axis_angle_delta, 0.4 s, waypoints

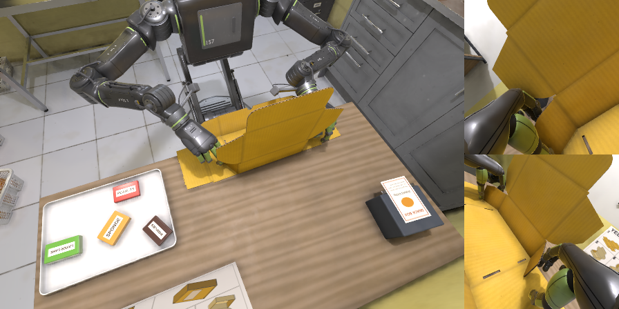R 545 -186 869, 26 16 -95, 82 49 30, 42, tips 15 18 124, 23 76 125, 6 75 125, -10 40 67, -22 39 60. L 604 150 871, 61 1 -79, -79 -1 -61, 39, tips 12 10 123, 18 -34 105, 4 -55 125, -10 -40 66, -21 -39 60. Base. Camera 840 -239 1447, -43 17 -89, 35 94 1

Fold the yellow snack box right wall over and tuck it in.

right position: -1.2 5.7 0.4; rotation: -0.07 0.15 -0.99 14.1; thumb: 0.0 0.0 0.0; index: 0.0 -0.1 0.0; middle: 0.0 0.0 0.0; ring: 0.0 0.0 0.0; little: 0.0 0.0 0.0
left position: 0.4 0.2 -1.6; rotation: 0.15 -0.95 0.26 1.5; gripper: 4.0; thumb: 0.4 0.2 0.0; index: -0.1 0.2 -0.2; middle: 0.0 0.0 0.0; ring: 0.0 0.0 0.1; little: 0.0 0.0 0.0
